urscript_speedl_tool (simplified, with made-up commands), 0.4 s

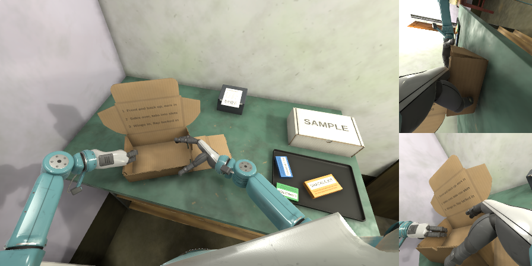R -69 540 325, -97 23 -13, -16 -14 98, 96, tips 15 -15 122, 21 107 124, 5 108 124. L -264 583 350, 7 75 65, -99 13 -5, 5, tips 16 -39 123, 21 -59 124, 4 -59 125. Base. Head -15 52. Camera 615, 0 79 62, 100 0 0

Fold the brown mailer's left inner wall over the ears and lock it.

right: speedl(in_tool([0.001, -0.001, 0.000, 0.00, 0.00, 0.00]), a=5)
right: rq_move(0)
right: set_thumb([0.000, 0.000, 0.000])
right: set_index([0.000, 0.000, 0.000])
right: set_middle([0.000, 0.000, 0.000])
left: speedl(in_tool([0.001, 0.000, -0.001, 0.00, 0.00, 0.00]), a=5)
left: rq_move(255)
left: set_thumb([0.002, -0.019, -0.012])
left: set_index([-0.003, 0.014, -0.004])
left: set_middle([0.001, 0.006, -0.004])
set_base([0.000, 0.000, 0.000])
set_head([0.00, 0.00])
